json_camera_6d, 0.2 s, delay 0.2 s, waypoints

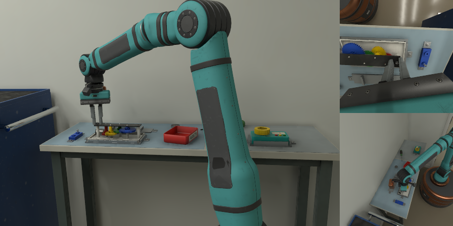R -288 33 1267, 3 98 22, -99 5 -10, 15. Camera 379, -2 -98 -22
{"arm": {"position": [-0.288, 0.033, 1.267], "rotation": [0.111, 0.214, -0.970, -0.993, 0.054, -0.101], "gripper": 0.015}}

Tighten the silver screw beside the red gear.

{"arm": {"position": [-0.288, 0.033, 1.267], "rotation": [0.906, 0.069, -0.417, -0.422, 0.210, -0.882], "gripper": 0.015}}
